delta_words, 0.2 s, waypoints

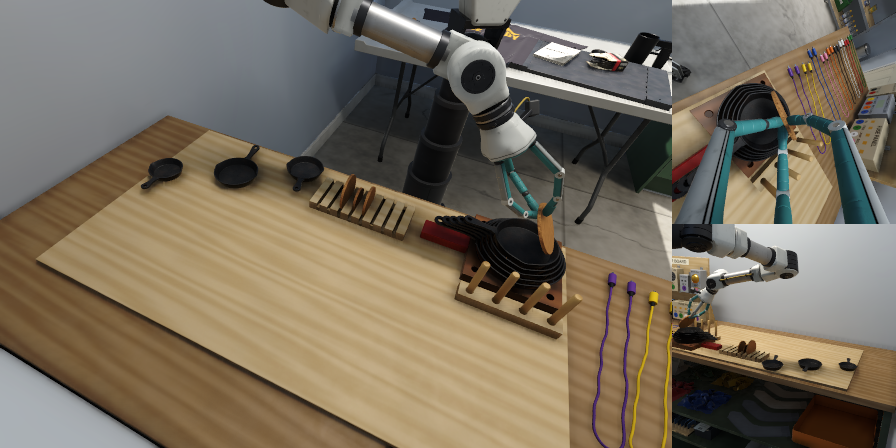R 404 431 450, 61 74 -27, -1 -34 -94, 1, tips 0 -7 197, 8 6 199, -5 0 197. Base. Camera 596, 4 73 68, 100 -6 0

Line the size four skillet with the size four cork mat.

R right 2 down 10 near 1 tipnear 2 ccw 3 tipleft 1 open 7t500512495i479486490m517493492 B500500500
